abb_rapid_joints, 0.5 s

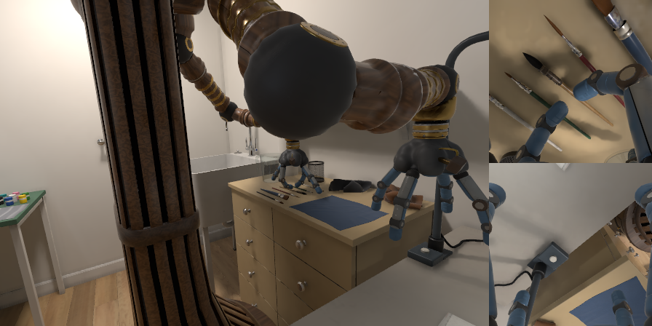R joints -64 -56 70 124 51 -95 -77, 369 -525 247, 0 0 -100, 0 100 0, 195, tips 0 -110 179, 109 0 179, 0 109 179, -110 0 179. L joints 39 57 -113 109 52 -82 82, 494 52 167, -1 0 -100, -100 -4 1, 17, tips 0 18 163, 146 0 157, 0 -19 163, -146 0 157. Torso joints 462. Base. Camera -218 -781 494, 48 86 -18, 86 -50 -7
T_ROB_R: MoveAbsJ [-63.9,-55.7,69.9,124.2,51.1,-94.6,-77.3], vmax, fine, tool0;
T_ROB_R: g_MoveTo 195.4;
T_ROB_R: Set_thumb [0.0,-109.7,178.9];
T_ROB_R: Set_index [109.4,0.0,179.0];
T_ROB_R: Set_middle [0.0,109.4,179.0];
T_ROB_R: Set_ring [-109.9,0.3,178.8];
T_ROB_L: MoveAbsJ [39.5,57.4,-113.4,109.4,51.7,-82.3,81.6], vmax, fine, tool0;
T_ROB_L: g_MoveTo 17.3;
T_ROB_L: Set_thumb [0.0,18.4,163.1];
T_ROB_L: Set_index [145.7,0.0,157.4];
T_ROB_L: Set_middle [-0.1,-18.5,162.8];
T_ROB_L: Set_ring [-145.6,0.0,157.4];
Set_torso [462.4];
Set_base [0.0,0.0,0.0];

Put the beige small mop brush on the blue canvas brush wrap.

T_ROB_R: Set_thumb [0.0,-109.6,178.9];
T_ROB_R: Set_ring [-109.9,0.4,178.8];
T_ROB_L: MoveAbsJ [39.5,56.2,-114.4,107.3,50.3,-80.8,80.7], vmax, fine, tool0;
T_ROB_L: g_MoveTo 17.9;
T_ROB_L: Set_thumb [0.0,18.5,163.1];
T_ROB_L: Set_index [145.8,0.0,157.3];
T_ROB_L: Set_middle [-0.1,-19.1,162.7];
T_ROB_L: Set_ring [-146.0,0.0,157.1];
